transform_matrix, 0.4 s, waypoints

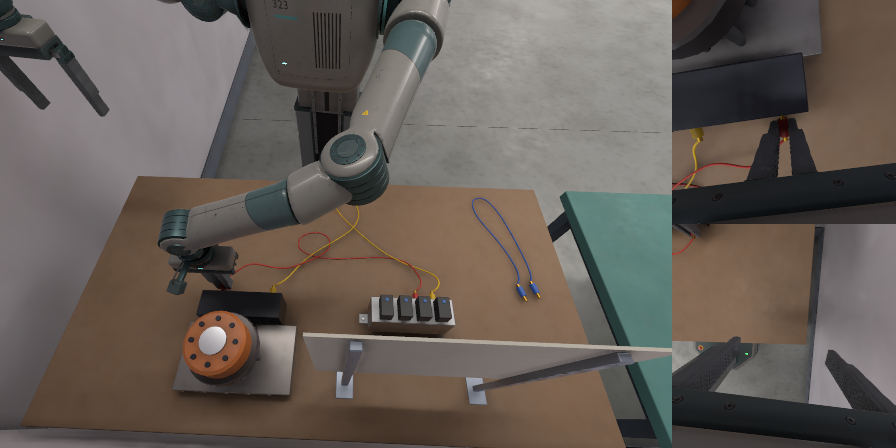R 372 -474 369, 0 0 -100, 0 -100 0, 128. L 601 -154 50, 0 0 -100, 11 -99 0, 14. Base. Camera 846 167 817, -52 -8 -85, -16 99 1
right matrix: 1.000 -0.001 -0.002 0.372 -0.001 -1.000 0.002 -0.474 -0.002 -0.002 -1.000 0.369; gripper: 0.128
left matrix: 0.994 0.111 -0.002 0.601 0.111 -0.994 0.003 -0.154 -0.002 -0.004 -1.000 0.050; gripper: 0.014
base: 0.000 0.000 0.000

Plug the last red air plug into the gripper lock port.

right matrix: 1.000 -0.001 -0.001 0.372 -0.001 -1.000 0.001 -0.474 -0.001 -0.001 -1.000 0.369
left matrix: 0.994 0.111 -0.001 0.622 0.111 -0.994 0.003 -0.151 0.000 -0.003 -1.000 0.051; gripper: 0.000
